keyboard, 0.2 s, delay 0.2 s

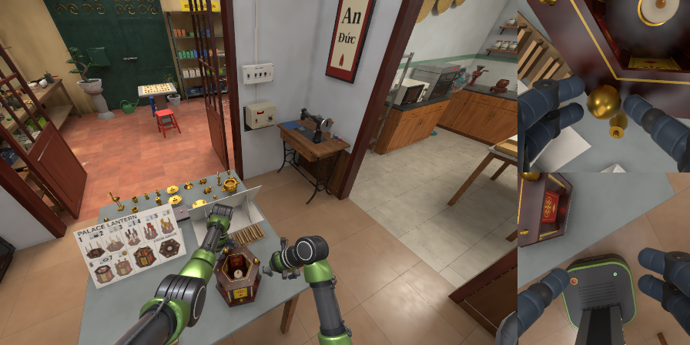R 80 745 353, 0 99 17, 100 0 2, 53, tips 0 -36 145, 12 35 146, -12 34 146. L -154 856 510, 9 98 19, -40 21 -89, 30, tips 0 24 145, 12 -23 147, -12 -23 147. Base. Head -6 38. Camera 1841, 0 62 79, 100 0 0

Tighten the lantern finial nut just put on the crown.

L> d1 w1 q25
